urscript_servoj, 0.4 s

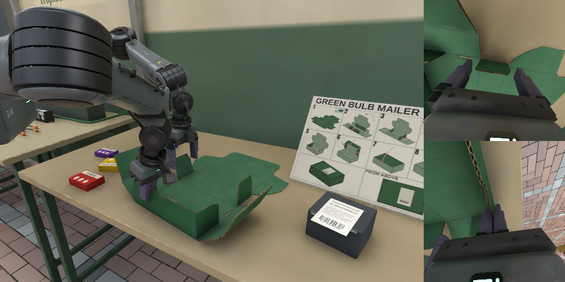R joints 102 42 -119 117 -57 14 42, 378 -146 56, -20 25 -95, -84 -54 4, 7. L joints 102 5 -118 80 -65 17 108, 521 19 66, 0 0 -100, 85 53 -1, 94. Torso joints 352. Base. Camera 374 -795 458, 28 89 -37, 95 -31 -3
servoj([1.7851, 0.7295, -2.0721, 2.0379, -0.9979, 0.2520, 0.7277]) # right
rq_move(236) # right
servoj([1.7852, 0.0888, -2.0579, 1.4034, -1.1395, 0.2925, 1.8839]) # left
rq_move(1) # left
set_torso([0.352])
set_base([0.000, 0.000, 0.0000])

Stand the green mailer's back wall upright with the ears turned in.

servoj([1.7734, 0.7194, -2.0805, 2.0352, -0.9982, 0.2387, 0.7308]) # right
rq_move(255) # right
servoj([1.7692, 0.0872, -2.0453, 1.4363, -1.1397, 0.2603, 1.9231]) # left
rq_move(12) # left
set_base([0.000, 0.000, -0.0002])
